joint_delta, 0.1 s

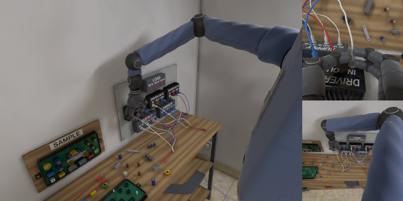R joints 103 27 -115 101 -71 -2 74, 812 -127 220, 17 -8 -98, 3 100 -8, 2, tips 0 -13 160, 15 9 161, -15 14 161. Torso joints 829. Base. Camera 113 538 750, 60 -70 -40, -77 -63 -6

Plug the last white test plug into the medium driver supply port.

R499498500490501502493498t500522483i500482487m500480488 B500500500
